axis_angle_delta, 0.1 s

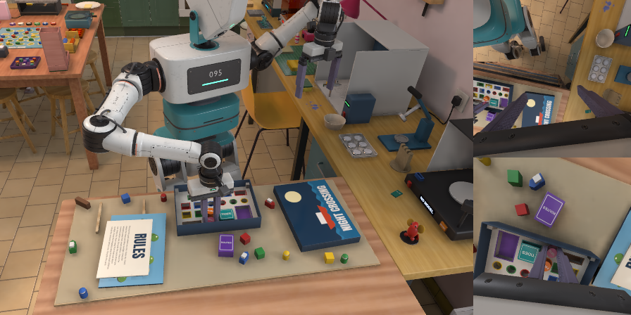R 459 -180 40, 0 0 -100, -19 -98 0, 24. L 337 284 336, 0 0 -100, 0 100 0, 128. Base. Camera 1193 -567 931, -67 43 -61, 51 86 5

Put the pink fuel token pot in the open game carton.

right position: 0.0 0.0 0.0; gripper: 3.9
left position: 0.0 0.0 0.0
base: 0.0 0.0 0.0
